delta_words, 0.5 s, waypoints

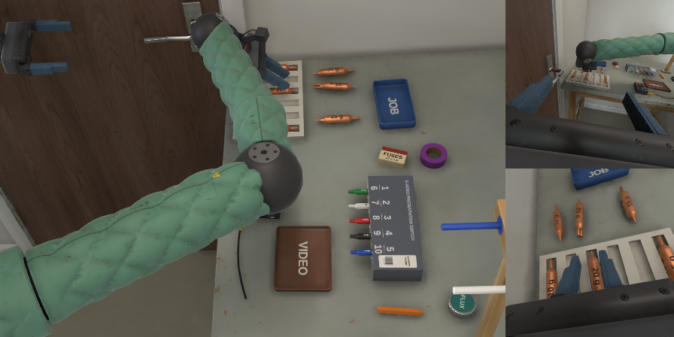R -29 1092 1163, 71 70 -2, -3 0 -100, 29. L -490 917 1123, 99 12 8, 7 11 -99, 110. Camera 1144, -7 77 63, 100 9 0

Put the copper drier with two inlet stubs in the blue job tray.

R right 120 up 3 away 9 tipaway 1 cw 7 tipleft 9 open 5 L right 0 tipaway 0
